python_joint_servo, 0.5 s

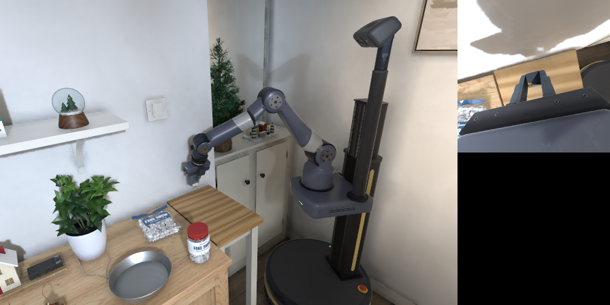R joints -4 49 64 -23 57 73, 659 -30 74, 21 -31 -93, -85 -53 -2, 27. Torso joints 447. Base. Camera 667 1070 648, -15 -92 -37, -99 17 -2
arm.servo_j([-0.071, 0.859, 1.119, -0.396, 1.000, 1.280])
arm.gripper.move(0.027)
torso.move(0.447)
base.move(0.000, 0.000, 0.000)

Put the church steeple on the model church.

arm.servo_j([-0.070, 0.816, 1.081, -0.378, 1.077, 1.244])
arm.gripper.move(0.000)
